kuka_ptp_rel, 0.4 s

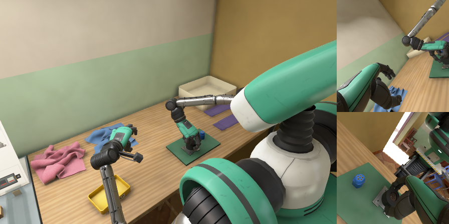R joints 91 10 -98 56 108 -111 -148, 487 -78 849, 0 -1 -100, -96 -27 0, 45, tips 15 16 125, 24 76 126, 6 77 125, -10 43 56, -22 41 51. L joints 15 31 7 117 72 -59 -31, 534 201 969, 43 -38 -82, -61 55 -58, 53, tips 15 -13 124, 23 -81 125, 6 -81 126, -10 -40 66, -22 -39 59. Torso joints 233. Base. Camera -84 403 1530, 71 -44 -55, -54 -84 -2

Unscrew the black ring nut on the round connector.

R: PTP_REL {A1 -4.84, A2 12.75, A3 8.84, A4 9.34, A5 6.87, A6 15.80, A7 36.96}
R: GRIP(57.5)
R: SET_thumb({thumb_x -0.1, thumb_y -6.0, thumb_z 0.0})
R: SET_index({index_x -0.1, index_y 5.8, index_z 0.1})
R: SET_middle({middle_x 0.0, middle_y 5.8, middle_z 0.1})
R: SET_ring({ring_x 0.2, ring_y -2.9, ring_z 8.1})
R: SET_little({little_x 0.4, little_y -1.9, little_z 5.9})
L: PTP_REL {A1 -0.07, A2 0.01, A3 0.07, A4 0.01, A5 0.07, A6 0.00, A7 -0.06}
L: GRIP(53.2)
